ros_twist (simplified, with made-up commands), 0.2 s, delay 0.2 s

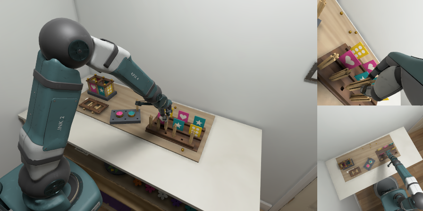R 574 -92 144, 2 -22 -98, 99 10 0, 2, tips 16 33 124, 16 57 125, 6 44 64. Base. Camera -7 -368 724, 69 39 -62, 52 -85 4

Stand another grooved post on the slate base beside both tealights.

twist: {linear: {x: 0.005, y: 0.097, z: 0.200}, angular: {x: 0.01, y: 0.03, z: 0.22}}
gripper: {position: 0.000}
thumb: {thumb_x: 0.000, thumb_y: 0.000, thumb_z: 0.000}
index: {index_x: 0.000, index_y: 0.000, index_z: 0.000}
middle: {middle_x: 0.000, middle_y: 0.000, middle_z: 0.000}
cmd_vel: {linear: {x: 0.000, y: 0.000}, angular: {z: 0.00}}
